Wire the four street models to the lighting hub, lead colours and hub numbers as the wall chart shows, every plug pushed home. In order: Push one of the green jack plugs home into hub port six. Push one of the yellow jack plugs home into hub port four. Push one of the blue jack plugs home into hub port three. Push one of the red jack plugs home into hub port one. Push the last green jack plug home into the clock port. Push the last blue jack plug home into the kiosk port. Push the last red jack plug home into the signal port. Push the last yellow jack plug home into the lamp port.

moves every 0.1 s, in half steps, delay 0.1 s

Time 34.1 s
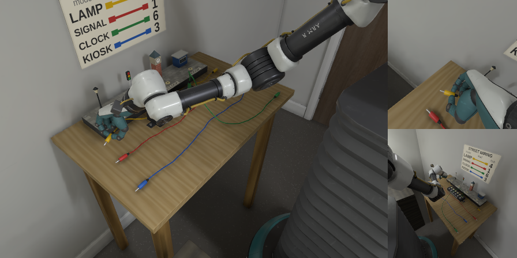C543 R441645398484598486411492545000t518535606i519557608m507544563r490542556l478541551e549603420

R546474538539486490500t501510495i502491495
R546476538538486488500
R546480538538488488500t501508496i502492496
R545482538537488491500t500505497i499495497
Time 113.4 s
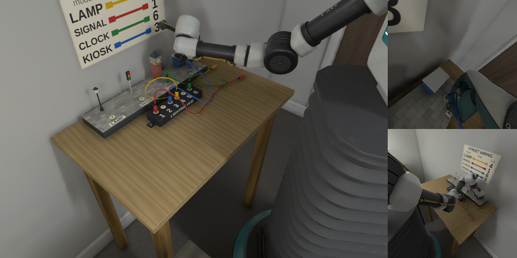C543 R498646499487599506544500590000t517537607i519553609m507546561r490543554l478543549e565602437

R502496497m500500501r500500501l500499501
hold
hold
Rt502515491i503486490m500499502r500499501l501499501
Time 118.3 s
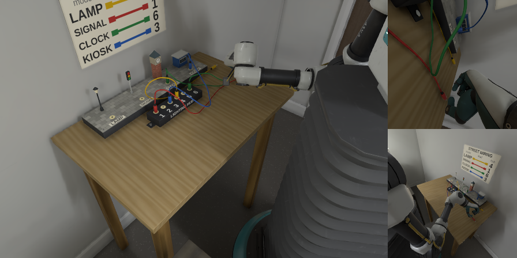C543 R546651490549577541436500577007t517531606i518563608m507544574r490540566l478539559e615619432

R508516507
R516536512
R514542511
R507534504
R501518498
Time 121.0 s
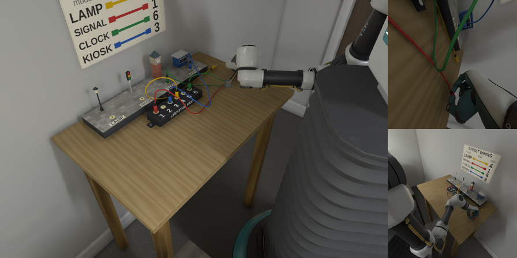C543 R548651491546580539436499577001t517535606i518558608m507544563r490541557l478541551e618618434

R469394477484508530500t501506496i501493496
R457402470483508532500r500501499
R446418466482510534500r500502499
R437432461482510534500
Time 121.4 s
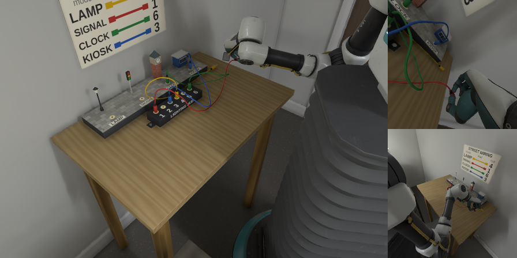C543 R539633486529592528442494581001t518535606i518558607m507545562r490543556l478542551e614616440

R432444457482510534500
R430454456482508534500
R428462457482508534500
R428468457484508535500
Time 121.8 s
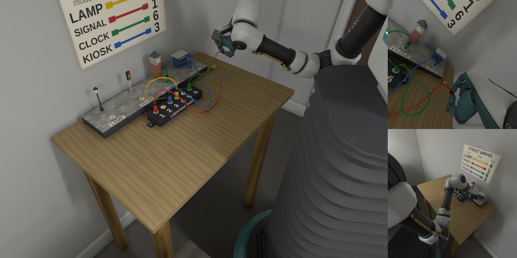C543 R525624477508599515448492585002t518535606i518558607m507545562r490543555l478542551e602617435

R427474459484510535500
R427480459481510535500
R424484460481508535500
R424486460483508536500
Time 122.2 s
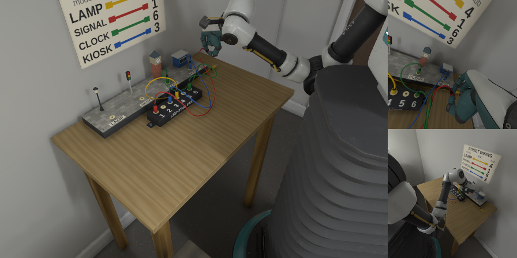C543 R511621470488599504455491589002t518535606i518558607m507545562r490543555l478542551e594618429

R421488460484508535500
R420492462482508534500
R419494464482508534500
R417498463483510536500t501508496m500500501
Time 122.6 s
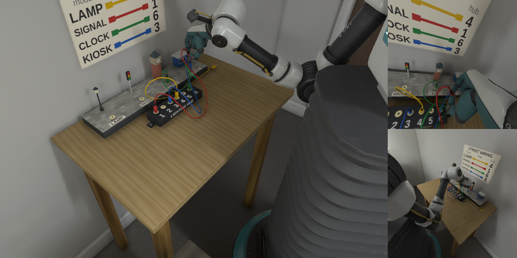C543 R492619461463593493463492593002t518535606i518558607m507545562r490543555l478542551e585617419

R415504463483510536500
R410508463483508536500t501510495i502491495
R408518467484508535500t501511494i502489494
R407530468484508535500t501513493i502488493
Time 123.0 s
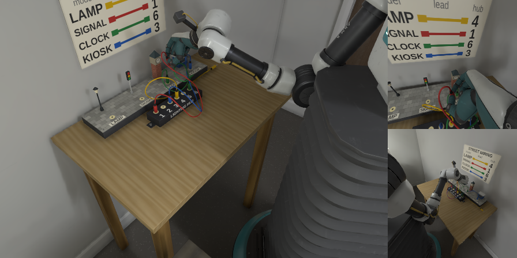C543 R474620454441580486471495596001t518535606i518558607m507545563r490543555l478542551e579615412

R411546473482508534500t502515492i503487492
R417562479484508530500t502516491i503485491
R435574487490506520500
R453580493t502517490i503484490
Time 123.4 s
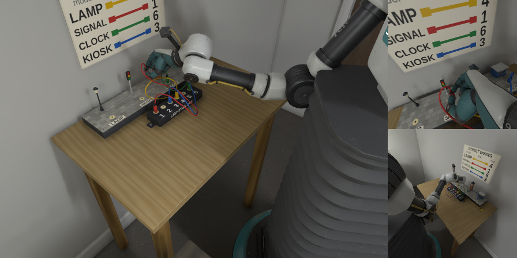C543 R456632450427566482476500597001t517535606i519557608m507545563r490543555l478542551e573613411

R473570498500500504500i503484490
R487554502
R496528502
Rt502513493i503487493m500500499
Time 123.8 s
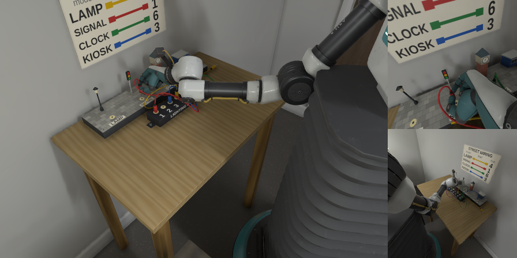C543 R452643450425564482476500597001t517535606i518558608m507545563r490543555l478542551e571612412

Rt502509496i502491496
Rt502508496i502492496
hold
hold
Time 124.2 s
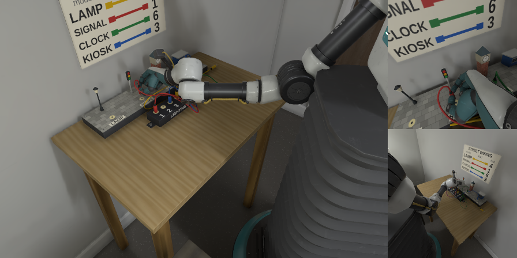C543 R452643450425564482476500597001t518535607i519557608m507545562r490543555l478542551e571611412

hold
R505496499
hold
hold
R501496498
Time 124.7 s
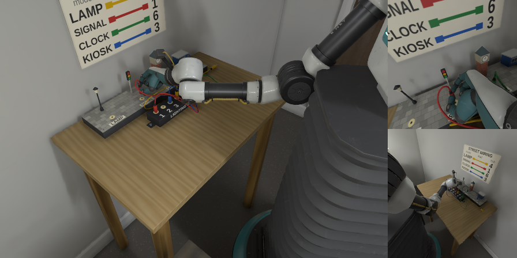C543 R453643450426564482476500597001t518535607i519557608m507545562r490543555l478542551e571612412

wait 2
R501502498499500502500
R501506498498500503500
R502508497
R502506497
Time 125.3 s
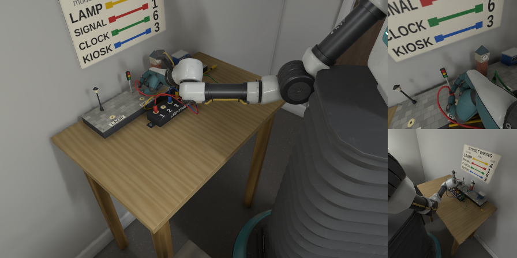C543 R452644450425563481476500597001t518535607i519557608m507545562r490543555l478542551e571612413

R502504497
R501504498
R501504498
R501502498
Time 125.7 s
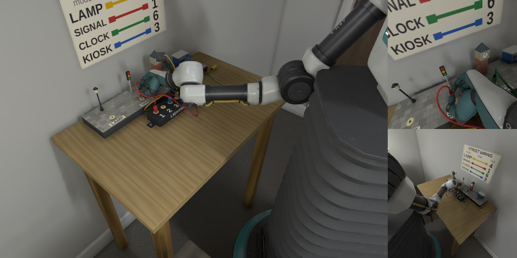C543 R452646450425563481476501597001t518535607i519557608m507545562r490543555l478542551e571611413

hold
Rt501510495i501491495m500500501
Rt501512493i501489493
Rt502514492i502488492
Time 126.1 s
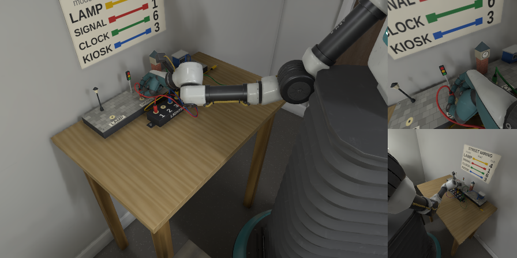C543 R452646450425563481476500597001t518535607i519557608m507545562r490543555l478542551e571611413

Rt502515491i503486491
Rt503522486i505481486r500500501l500500501
R504500498t504528479i506475479
R504502498t504529478
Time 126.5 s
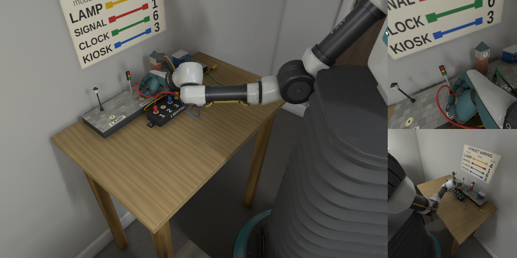C543 R452646450425563481476501597001t518535607i518557608m507545563r490543556l478542551e571611413

R502506497i507474478l501500500
R501510498r500500499
R503512499
R504514498
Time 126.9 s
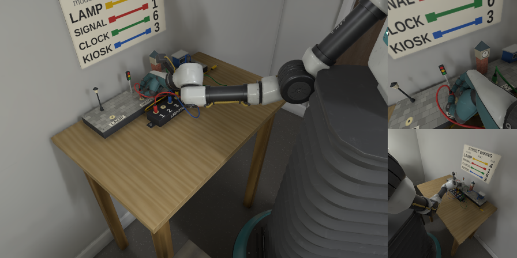C543 R452647450424563481476500597001t519535607i518557608m507545563r490543556l478542551e571611413

hold
hold
hold
hold
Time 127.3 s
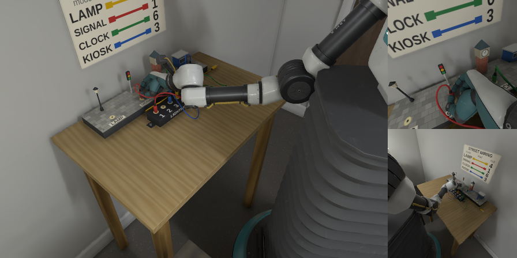C543 R453648450425563481476500597001t519536607i518557608m507545563r490543556l478542551e571611413

R501504498t502525481i506476482
R501500498501500498500t500512493i502489494
R501496498503500488500t500499500i500501500
R499490497507500476500t500497500i500503500
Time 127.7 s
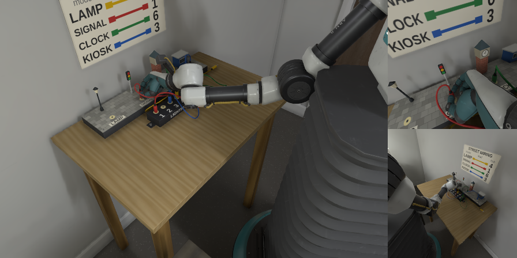C543 R453648450425564482476500597001t519535607i518557608m507545563r490543556l478542551e571611413

R499486497508500467500t500495500i499505500
R499486497510500464500
R499486497510500464500t500498500m500499502r500499502l500499501
R499488497510500464500t499500500m500499506r500497503l500498503
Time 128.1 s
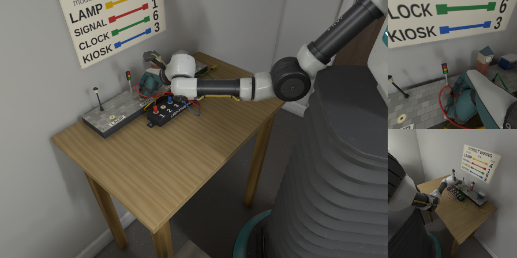C543 R453647451444581486476500597008t519531607i518562608m507545563r490543556l478542551e564607411

R499486497510500464500t499501499r500497505l501498506
R499486497509500461500m499500506r500499506l500500504
R499488497509500461500m499500506l500500502
R498488496510500464500t499501500i500499499m500500502r500500502l500500502
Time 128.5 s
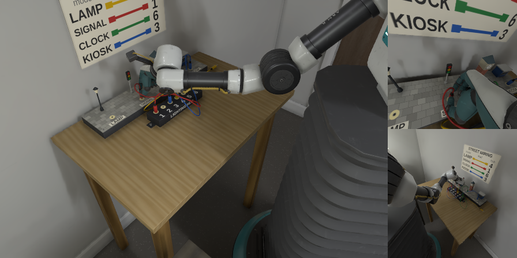C543 R453646451466594491476500597007t518531606i518562608m506544571r490540563l478540556e554599411

R499488497509500466500m500500502r500500502
R499486497508500470500m500500502r500500502
R501490498505500480500m500500502r500500502l500500501
hold
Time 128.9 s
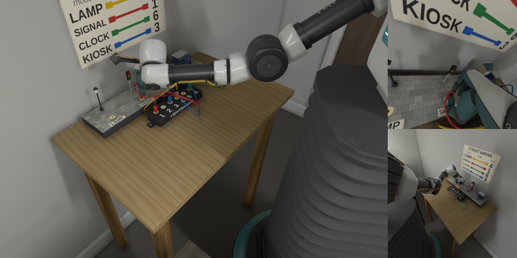C543 R454644451486599496476500597005t517532606i518562608m506543574r490540565l478540558e545590411

Rr500500501
R501494498l501499501
hold
Rt500504500i500495500
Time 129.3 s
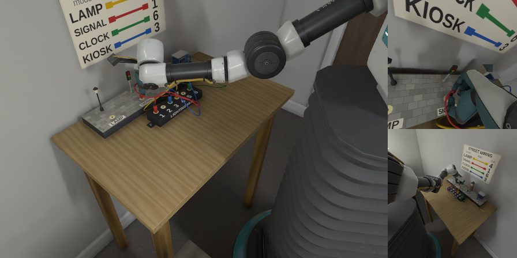C543 R454644451487599496476500597005t517532606i518562608m506544574r490540566l478539559e545589411

R500496500
R499496502t500504500i500495500
Ri500495500
Ri500495500
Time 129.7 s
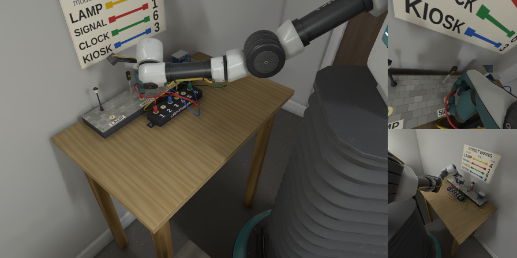C543 R453644451487599496476500597000t517536607i519556608m506544574r490540566l479539559e544588411

Rt500497500i500495500
Rt501503497i501495497
Rt502514492i503487491m500500498r500500497l500500498
Rt502516491i503486490m500500497l501500497
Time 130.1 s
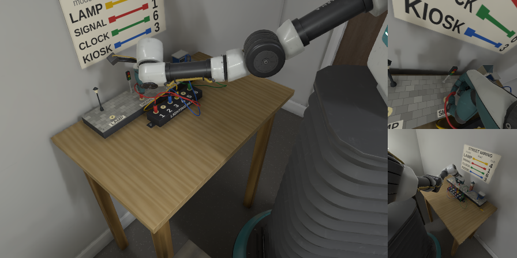C543 R453644451487599496476500597000t517535606i519553608m506544574r490540566l479539559e545588411

Rt502515492i503487491m500500497r500500497
R502498497i503486491m500500497r500500497l501501497
Rm500500497r500500497
Rt502515491m500500497r500500497l500500498
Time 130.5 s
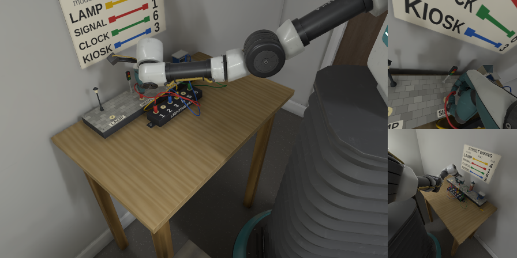C543 R453644451486599496476500597000t518536606i519553608m506544570r490540562l479540555e545588411

R502498497t503519489i504483488m500500497r500500497l500500498
Rt503521486i505481485m500500497l500500498
Rt504525482i506478481m500500497r500501497l500501498
R506500494t504527479i506475478m500500497
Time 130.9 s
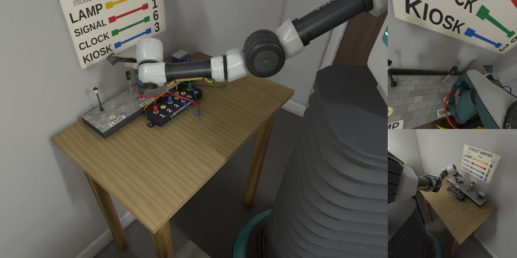C543 R453644451487599496476500597000t517536606i519553608m507544565r490540558l479540553e544588411

R507504492t505529477i507474476m500501498l500501499
R509510493m500501498r499501499l500501499
R508516495
R508522495
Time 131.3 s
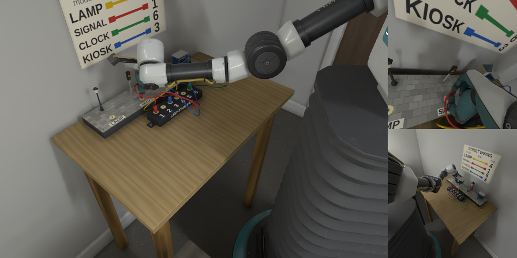C543 R454644450486599497476500597000t518537607i519554608m507545563r490541557l478541551e545589411

R508526495t505529477i507473476r500502499
R508532495
R509536496
hold
